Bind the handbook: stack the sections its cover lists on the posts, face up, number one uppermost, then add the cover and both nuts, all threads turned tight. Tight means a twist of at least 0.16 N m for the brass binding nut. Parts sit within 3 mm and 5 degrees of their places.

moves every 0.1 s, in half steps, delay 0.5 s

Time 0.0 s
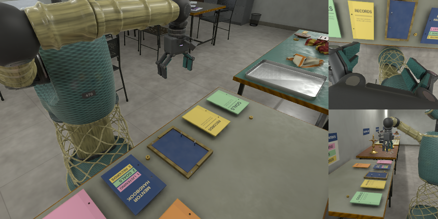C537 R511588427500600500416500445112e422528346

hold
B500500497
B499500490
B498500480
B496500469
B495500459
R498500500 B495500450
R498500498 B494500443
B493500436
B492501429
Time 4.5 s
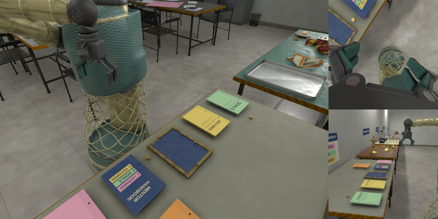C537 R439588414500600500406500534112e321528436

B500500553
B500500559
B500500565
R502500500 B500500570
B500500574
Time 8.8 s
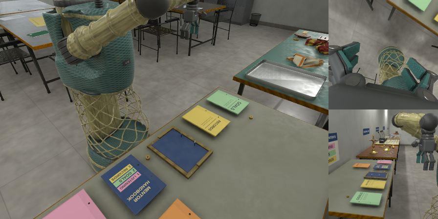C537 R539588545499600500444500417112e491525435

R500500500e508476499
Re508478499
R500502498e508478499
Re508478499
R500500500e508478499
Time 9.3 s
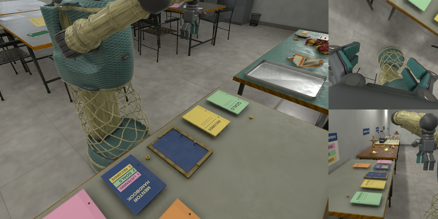C537 R539588545500600500444500417112e493520435

Re508478499
Re510478500
Re510478500
Re510476502
R500500500e508476501
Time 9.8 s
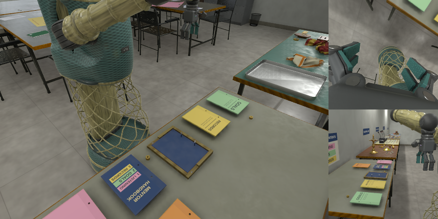C537 R539588545500600500444500417112e495514435

Re508478501
Re508480501
Re508480501
Re508480501
Re508478501
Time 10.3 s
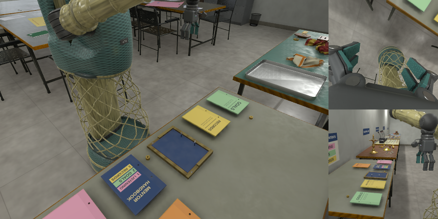C537 R539588545500600500444500417112e498508435

Re508478501
Re508480501
R500498498e508480501
Re508480503
Re508484503
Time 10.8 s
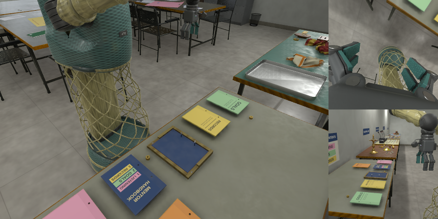C537 R539588545499600501444500417112e500502435

hold
Re504490503
hold
Re504488503
hold
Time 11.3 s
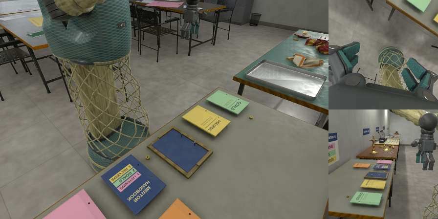C537 R540588545499600501444500417112e502496436

hold
hold
hold
hold
hold
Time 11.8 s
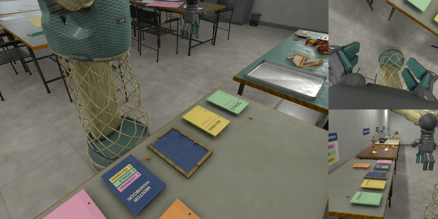C537 R539588545500600501444500417112e503493436

Re503518494
Re506544487
Re507554485
Re507562485
R500500502e506564487
Re504552489
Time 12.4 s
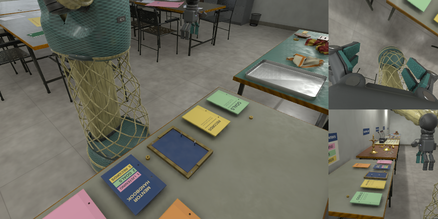C537 R539588545500600501444500417112e503494436

hold
hold
hold
R497502495498502498491
R498508487499508494467
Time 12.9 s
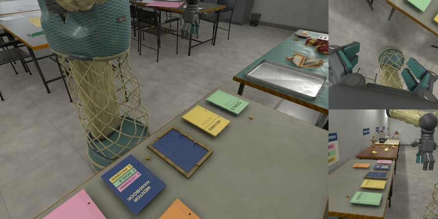C537 R540588545500600501444500417112e505508432

R498514477502514490500
R495520469502518486460
R494524464501520484500
R496524465501520484471e483502471
R496526463501522484500e482508466
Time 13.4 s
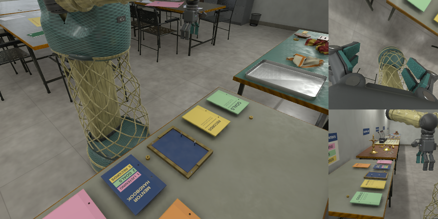C537 R539588545500600500444500417111e505511431

R495526460501522482491e481508468
R494528454500524480500e480506466
R492532452500528478500
R493534450500528478500
R493532450502528478500
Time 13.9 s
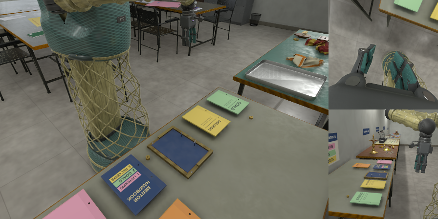C537 R538594537513599500432509428042e501510424

R493534450502530478500
R491534450500530476500e484532473
R493534450500528476500e484540475
R493534448500528478500
R493534450500530478500
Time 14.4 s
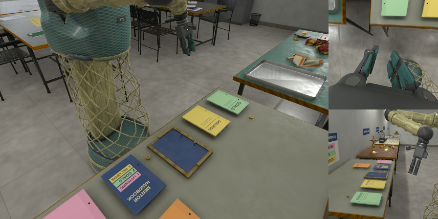C537 R537602525531595496419524446033e495513414

R493534450500530476500
R493536450500530476500
R493536450500530478500
R493534450500530478500e485558483
R493534450500528478500e482560485
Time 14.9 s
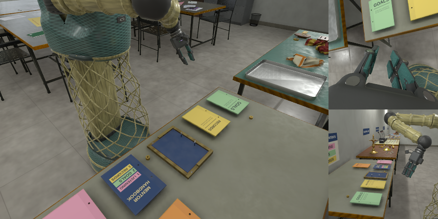C537 R535611511548587487415542469033e490521407

R495534450500528476500e484554487
R495534450500530476500
R495536450500530476500
R493536450500530478500
R493534450502530478500
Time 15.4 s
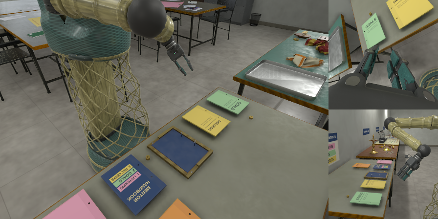C537 R533621497560575472421561493033e487534402

R492534452500528478500
R495534450500528476500
R493534450500530476500
R492532452500528478500
R491530458501524480500
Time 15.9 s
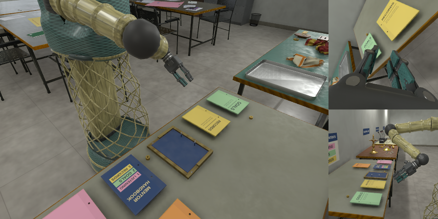C537 R532630484565562455437576514033e482548399

R495522469501520484500
R498514479500512490500
R499506492499506496500
hold
hold
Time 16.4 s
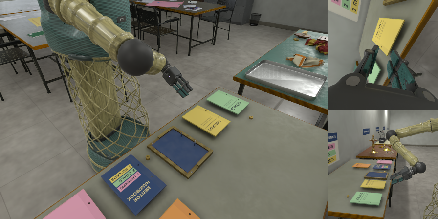C537 R530639470562549439460587529033e476561397

hold
hold
hold
hold
hold
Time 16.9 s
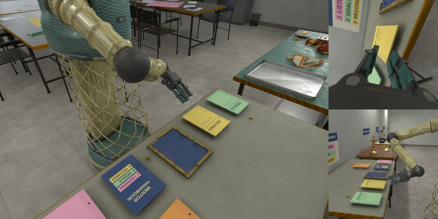C537 R529643465559544432471590533033e474566397

R505512493495500495500
R510524488488500488500
R510526488488500488500
R508520491490500490500
R506516491491500492500
R505516493493500493500
R509518497493498493500e465556494
R509518495493498493500e414610481
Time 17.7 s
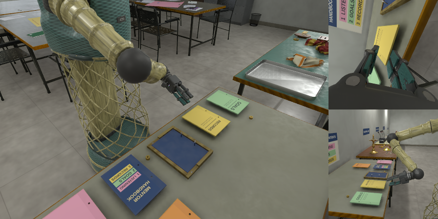C537 R531646464561537430476593528033e475568398

R507518483491500492500e410604480
R512516476491500492500e452552494
R522510478493500495500e486512498
R524504480
R520500479
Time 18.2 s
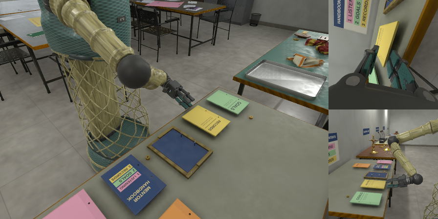C537 R533651462564527428483596521033e468581399

R516498478500498500483
R510500488
R504502499500500502471
R502500502501500504500
R502496502501500504500
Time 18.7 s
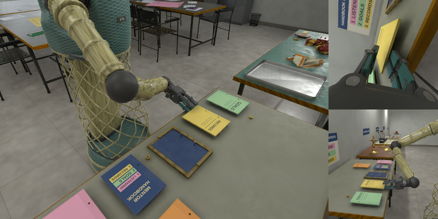C537 R538654456564521426487598516033e462588398

R500494500
hold
hold
hold
R498486498494500497500
